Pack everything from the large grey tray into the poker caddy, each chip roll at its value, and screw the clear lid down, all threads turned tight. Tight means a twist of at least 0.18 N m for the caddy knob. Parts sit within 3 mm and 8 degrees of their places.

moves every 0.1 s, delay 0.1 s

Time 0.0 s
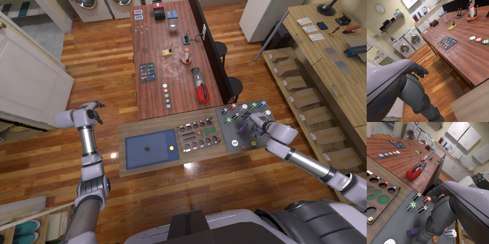C571 R598675304500600500481500598096t515488623i526605624m505606625r484606622l460602603e645597216 L378675321500600500519500402096t515512623i526395624m505394625r484394622l460398603e415639225 E489571

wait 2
R500499501501500500500
R499498501503501500500
R498496502504502500500
R497495502506503500500
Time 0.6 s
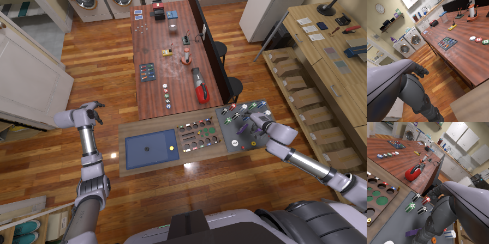C571 R598674305500600503482497598096t515488623i526605624m505606625r484606622l460602603e645598215 L378675321500600500519500402096t515512623i526395624m505394625r484394622l460398603e415640225 E489571

R497492504508503500500
R495491503510504500500
R494488503512504501500
R491486501513504501500
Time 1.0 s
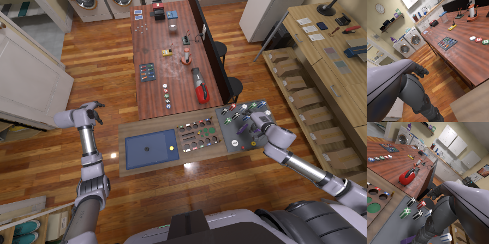C571 R596670306500599516487484598096t515488623i526605624m505606625r484606622l460602603e643602210 L378675321500600500519500402096t515512623i526395624m505394625r484394622l460398603e415640225 E489571

R491483501514504501500
R488482499515504502500
R486480498517503502500
R485479495517503503500
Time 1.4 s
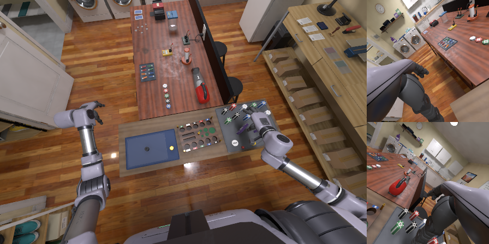C571 R592662307500593537493463593096t515488623i526605624m505606625r484606622l460602603e640606203 L378675321500600500519500402096t515512623i526395624m505394625r484394622l460398603e415639225 E489571

R482478493518502504500
R480477490518501503500
R477477488518500503500
R476479486517499503500
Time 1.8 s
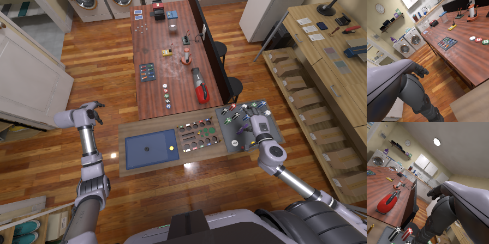C571 R583652304498581559497441581096t515488623i526605624m505606625r484606622l460602603e634612193 L378675321500600500519500402096t515512623i526395624m505394625r484394622l460398603e415640225 E489571

R476480485516498503500
R475482483515497503500
R474484482514496503500
R475486482513495502500
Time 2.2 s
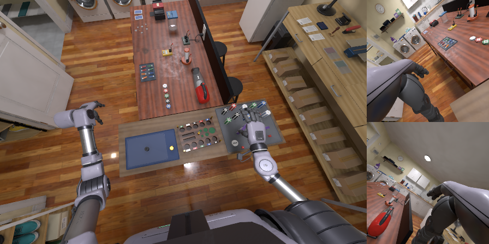C571 R573644298493566575497425566096t515488623i526605624m505606625r484606622l460602603e627616184 L378675321500600500519500402096t515512623i526395624m505394625r484394622l460398603e415639225 E489571

R476488482511495502500
R478491483510495501500
R479493484509495501500
R481495486507496500500
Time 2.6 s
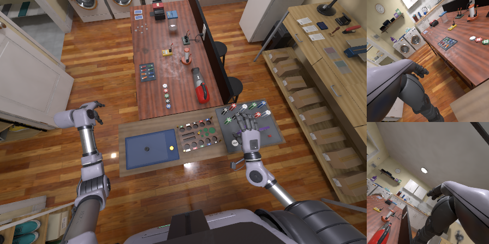C571 R564639291488553584494415553096t515488623i526605624m505606625r484606622l460602603e622618178 L378675321500600500519500402096t515512623i526395624m505394625r484394622l460398603e415639225 E489571

R483496488505496500500
R486498490504496500500
R491499493503497500500
R494500495502498500500
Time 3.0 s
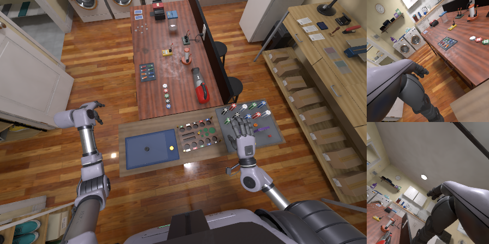C571 R558638287484548586492412547096t515488623i526605624m505606625r484606622l460602603e618619174 L378675321500600500519500402096t515512623i526395624m505394625r484394622l460398603e415639225 E489571

R496500497
hold
hold
L500494500
L500487500
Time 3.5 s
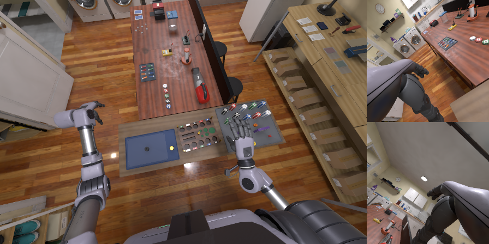C571 R557638286483547587491412546096t515488623i526605624m505606625r484606622l460602603e618619174 L378675321500600500519500402096t515512623i526395624m505394625r484394622l460398603e415639225 E489571

L500477500
L500471500
L499467500
L500467500
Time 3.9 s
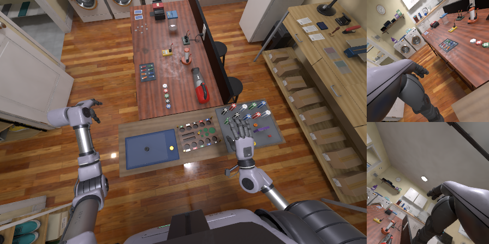C571 R557638286483547587491412546096t515488623i526605624m505606625r484606622l460602603e618619174 L378665321500600500519500402096t515512623i526395624m505394625r484394622l460398603e413638226 E489571

L500473500
L500482500
L500491500
hold
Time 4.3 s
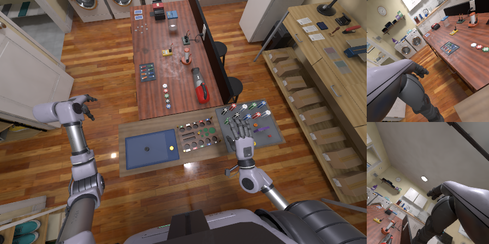C571 R557638286483547587491412546096t515488623i526605624m505606625r484606622l460602603e618619174 L378655321500600500519500402096t515512623i526395624m505394625r484394622l460398603e411636227 E489571

hold
L500500500
hold
B499497499
B498492498
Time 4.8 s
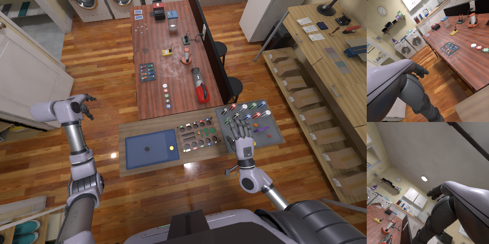C571 R557638286483547587491412546096t515488623i526605624m505606625r484606622l460602603e618619173 L378655321500600500519500402096t515512623i526395624m505394625r484394622l460398603e411635228 E489571

B496485496
B495478494
B493472492
B492467491
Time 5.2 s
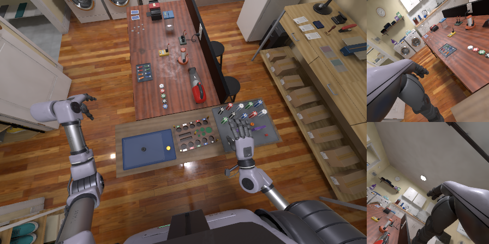C571 R561635286484547587491412546096t515488623i526605624m505606625r484606622l460602603e622616173 L383651322500600500519500402096t515512623i526395624m505394625r484394622l460398603e415632228 E489571

B491461489
B489455488
B488451486
B486446485
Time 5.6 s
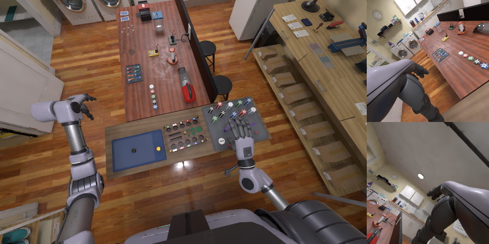C572 R560637287483547587491412546096t515488623i526605624m505606625r484606622l460602603e621618175 L381653322500600500519500402096t515512623i526395624m505394625r484394622l460398603e414634229 E489571

B485442484
B484437483
B483434481
B483431480
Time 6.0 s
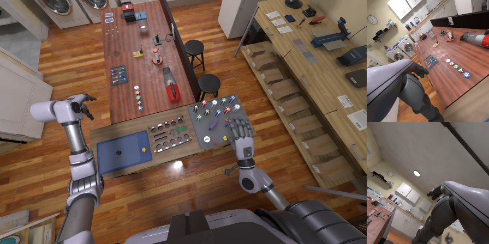C571 R565635286485547587492412547096t515488623i526605624m505606625r484606622l460602603e623616172 L387652325500600500517500401096t515512623i526395624m505394625r484394622l460398603e417632231 E489571

B482430481
B481426480
B481426480
B481425479
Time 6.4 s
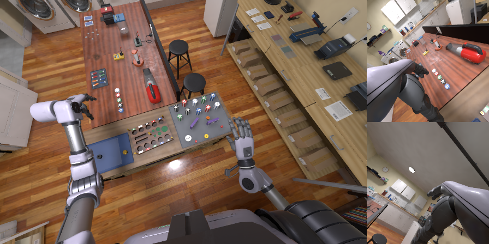C571 R565635287484547587491412546096t515488623i526605624m505606625r484606622l460602603e625616174 L386651323500600500519500402096t515512623i526395624m505394625r484394622l460398603e418632230 E489571

B481425479
R500500500 B480424478
B481426479
B482427480
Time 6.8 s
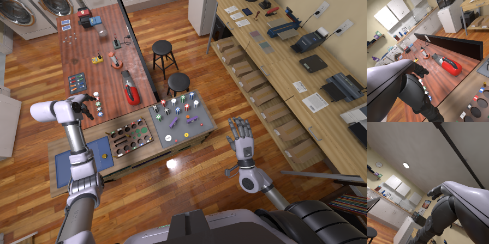C571 R561637285484547587491412546096t515488623i526605624m505606625r484606622l460602603e621618172 L382654322500600500518500402096t515512623i526395624m505394625r484394622l460398603e414634228 E489571

B482428480
B482429480
B483433481
B483435482
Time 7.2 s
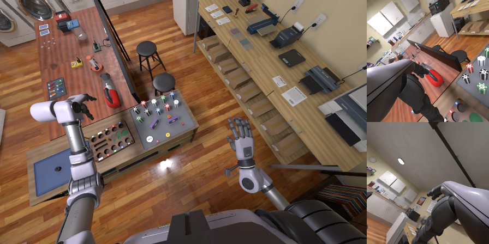C571 R563634287485547587492412547096t515488623i526605624m505606625r484606622l460602603e623615173 L385651325500600500518500402096t515512623i526395624m505394625r484394622l460398603e416631231 E489571

B485441484
B486444485
B488449486
B488454487
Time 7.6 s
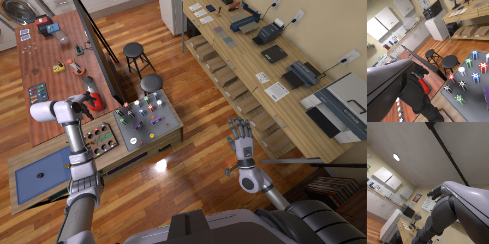C571 R563637286484547587492412546096t515488623i526605624m505606625r484606622l460602603e620618173 L384654323500600500518500402096t515512623i526395624m505394625r484394622l460398603e413634229 E489571

B490459488
B491464490
B493469492
B494476494
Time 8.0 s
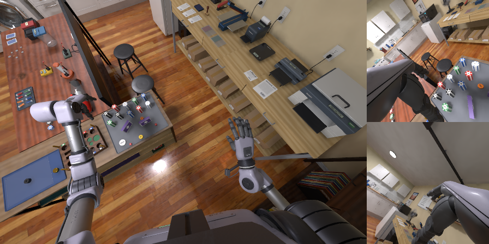C571 R558636289484547587491412546096t515488623i526605624m505606625r484606622l460602603e619617176 L380653324500600500519500402096t515512623i526395624m505394625r484394622l460398603e412633231 E489571

B496483495
B497489496
hold
hold
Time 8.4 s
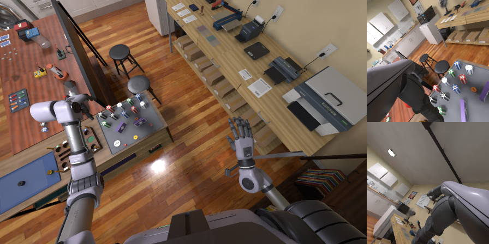C571 R554633289483547586491412546096t515488623i526605624m505606625r484606622l460602603e615615177 L375651324500600500519500402096t515512623i526395624m505394625r484394622l460398603e408631230 E489571

hold
hold
hold
R500501500 L500501500
R500504500e500504500 L500504500e500504500
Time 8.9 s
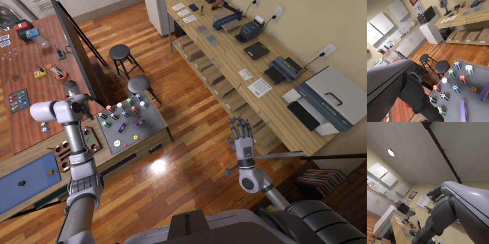C571 R554634289483547586491412546096t515488623i526605624m505606625r484606622l460602603e615615177 L375650324500600500520500402096t515512623i526395624m505394625r484394622l460398603e407631230 E489571

R500510500e500510500 L500510500e500510500
R500515500e500516500 L500516500e500516500
R500520500e500520500 L500520500e500520500
R500524500e499522500 L500524500e501522499
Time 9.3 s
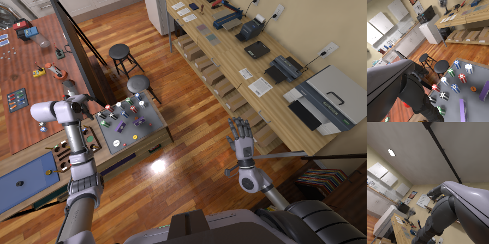C571 R553638287483547587491412546096t515488623i526605624m505606625r484606622l460602603e614620175 L374655323500600500519500402096t515512623i526395624m505394625r484394622l460398603e407636229 E489571

R500527500e498523500 L500527500e501523499
R500525500e499522500 L500525500e501522499
R500522500e500522500 L500522500e500522500
R500521500e500521500 L500520500e500522500
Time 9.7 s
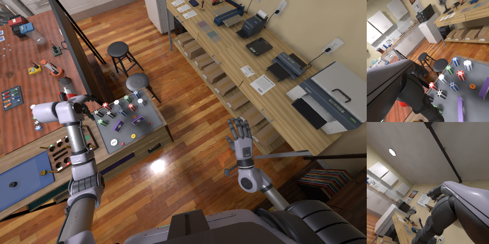C569 R559638290481547586490412546096t515488623i526605624m505606625r484606622l460602603e622619178 L379655321500600500521500402096t515512623i526395624m505394625r484394622l460398603e414635228 E489571

R500522500e500522500 L500522500e500522500
R500521500e500522500 L500521500e500522500
R500521500e500522500 L500521500e500522500
R500522500e500522500 L500522500e500522500
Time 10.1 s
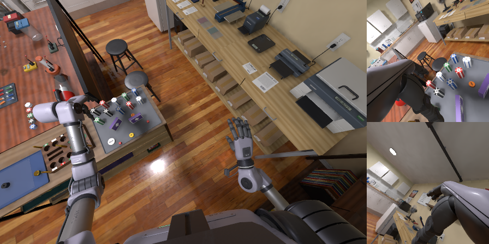C571 R557640286484547587492412546096t515488623i526605624m505606625r484606622l460602603e616621172 L379657323500600500518500402096t515512623i526395624m505394625r484394622l460398603e410637228 E489571

R500522500e500522500 L500522500e500522500
R500521500e500522500 L500522500e500522500
R500522500e500522500 L500522500e500522500
R500521500e500521500 L500521500e500521500
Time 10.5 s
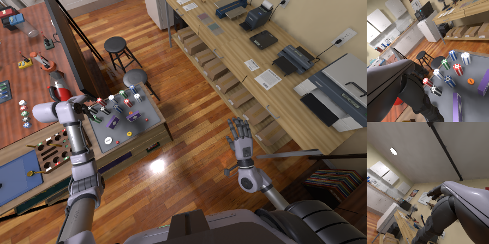C571 R551642288483547586491412546096t515488623i526605624m505606625r484606622l460602603e612623175 L373659323500600500519500402096t515512623i526395624m505394625r484394622l460398603e406639229 E489571

R500521500e500521500 L500521500e500521500
R500520500e500521500 L500520500e500521500
R500522500e500522500 L500522500e500522500
R500522500e500522500 L500522500e500522500
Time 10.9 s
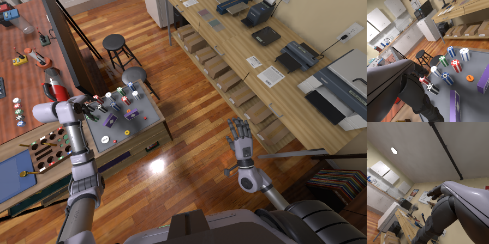C572 R550644286484547587492412546096t515488623i526605624m505606625r484606622l460602603e609625172 L372661323500600500518500402096t515512623i526395624m505394625r484394622l460398603e403641228 E489571

R500522500e500522500 L500522500e500522500
R500521500e500521500 L500520500e500521500
R500520500e501521500 L500520500e499521500
R500517500e502520500 L500517500e499521501
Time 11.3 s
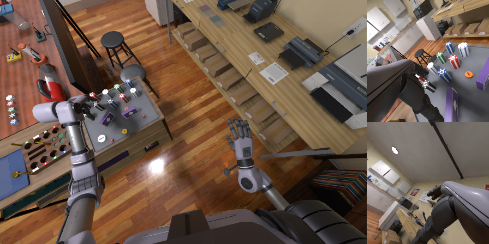C572 R557638288483547586491412546096t515488623i526605624m505606625r484606622l460602603e618619176 L378655322500600500520500402096t515512623i526395624m505394625r484394622l460398603e412635228 E489571

R500511500e502516501 L500511500e498516502
R500506500 L500505500
hold
L500501500
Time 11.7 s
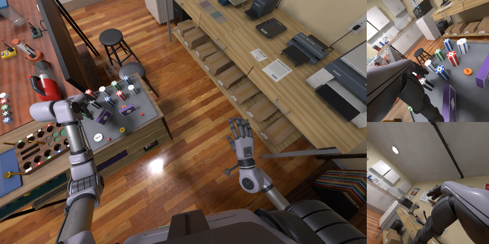C572 R554636286484547587491412546096t515488623i526605624m505606625r484606622l460602603e615618173 L375653322500600500519500402096t515512623i526395624m505394625r484394622l460398603e407634228 E489571

hold
hold
hold
E510497
E532489
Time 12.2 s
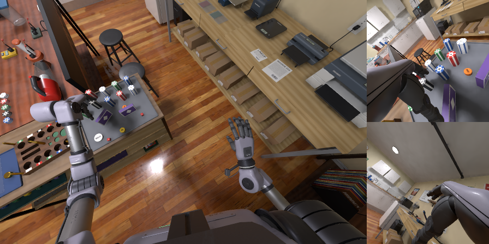C572 R554637286484547587491412546096t515488623i526605624m505606625r484606622l460602603e614618173 L375654322500600500519500402096t515512623i526395624m505394625r484394622l460398603e407634228 E489571

E565479
E599468
E628459
E647452
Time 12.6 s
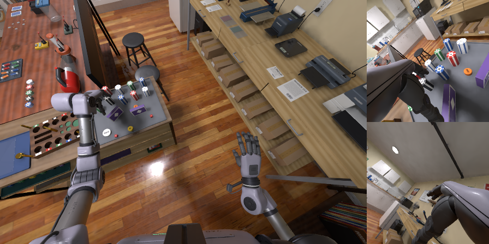C569 R564637276497547588498412547096t515488623i526605624m505606625r484606622l460602603e607618155 L393654338500600500504500400096t515512623i526395624m505394625r484394622l460398603e410634241 E504566

E656449
E652450
E637456
E611464
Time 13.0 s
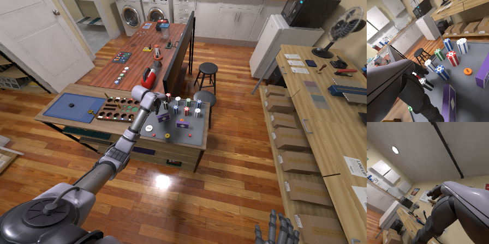C558 R574642233546547575525412540096t515488623i526605624m505606625r484606622l460602603e542623109 L467659381500600500447500415096t515512623i526395624m505394625r484394622l460398603e427639290 E540554

E575476
hold
hold
hold
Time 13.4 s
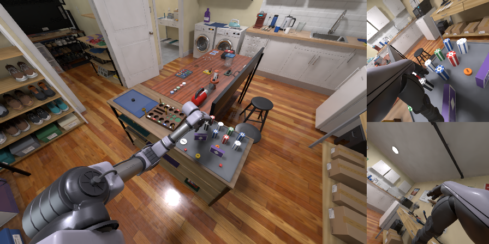C549 R565640198574547547540412525096t515488623i526605624m505606625r484606622l460602603e483621100 L533657377500600500416500446096t515512623i526395624m505394625r484394622l460398603e457638312 E559548

hold
hold
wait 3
Lr501508501l500501501
Lr503538496l504520506
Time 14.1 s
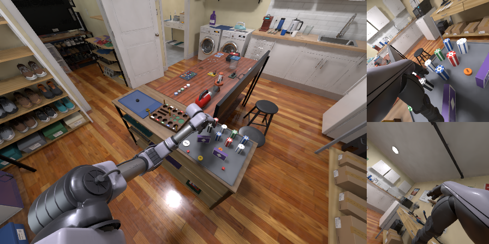C548 R564644196576547544541412523096t515488623i526605624m505606625r484606622l460602603e477625102 L539661377500600500413500450096t515512623i526395624m505394625r484396622l460398603e461641316 E559548

Lr505562470l511551497
Lr504553450l512561470
Lr501526455l507540452
Lr500504474l502513464
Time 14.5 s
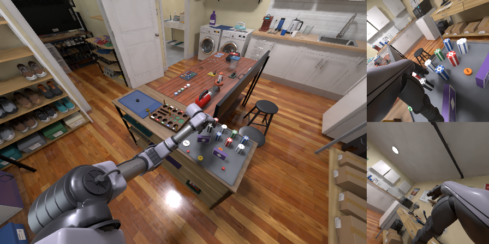C548 R564644196576547544541412523096t515488623i526605624m505606625r484606622l460602603e477625102 L539661377500600500413500450096t515512623i526395624m505394625r489460577l473463577e461641316 E559548

Ll500500485
Lr500500495l500500495
L502497499t500497501i500503501m500503500r500500498l500499497
L506492497t500493501i499507501m500507500
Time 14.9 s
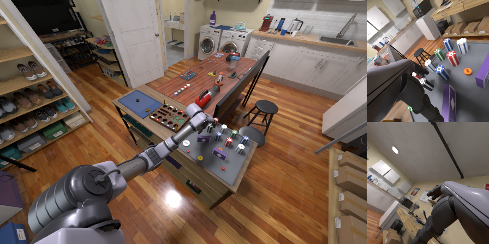C548 R564644196576547544541412523096t515488623i526605624m505606625r484606622l460602603e477625102 L539661377500600500413500450096t515512623i526395625m505394625r489460566l473463561e461641316 E559548

L517490493500498500500t500491501i499509501m500510500
L531495487500497500500t500490500i499510500m500511500
L545500480500496500500t500490500i499509500m500511500
L553503475500495500500t500489500i499510500m500511500
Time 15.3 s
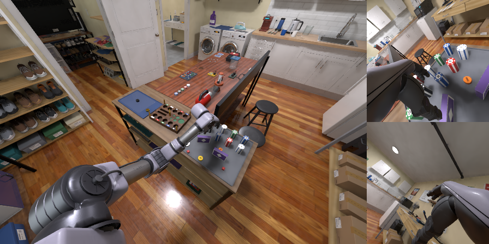C548 R564644196577547544541412523096t515488623i526605624m505606625r484606622l460602603e477625102 L551658371500600500415500447076t515499624i525408626m505408625r489460566l473462560e474641310 E559548

L556502474500494500500t500489500i499510500m500511500
L558502473501494500500t500489500i499510500m500511500
L559502473501494500500t500495500i500501500m500502500l500500499
L558502473501495500500t501482498i500507499m500508498r500500498l500500498
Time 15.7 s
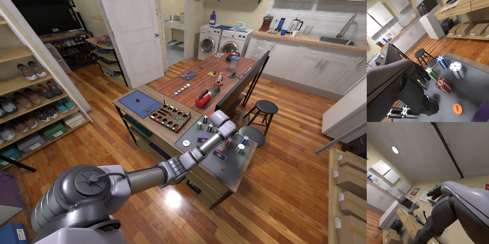C548 R564644196577547544541412523096t515488623i526605624m505606625r484606622l460602603e477625102 L574659361500600500420500440053t515487624i524419626m505420625r489460566l473462560e495636297 E559548

L553506476500495500500t499500500i500503500m500502500r500500501l500500499
L545513480501496500500t500501500i500501500m500501500r500500501
L530519486501497500500t499505501i500500501m500499501r500500501l500500501
L516521492t500501500i500501500
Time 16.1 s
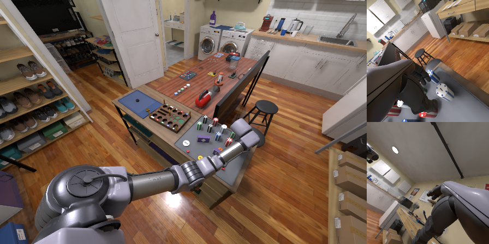C548 R564644196577547544541412523096t515488623i526605624m505606625r484606622l460602603e477625102 L592664352499600500423500436048t515484624i523421626m505422625r489460566l473462559e508626290 E559548

L505517498
L500510501
hold
hold
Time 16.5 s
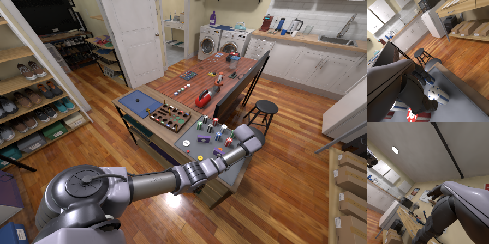C548 R564644196576547544541412523096t515488623i526605624m505606625r484606622l460602603e477625102 L593668351500600500424500435047t515484624i523423626m505422625r489460566l473462559e508626290 E559548

L500500500
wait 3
L500507499500499500500
L500513498
L500517498
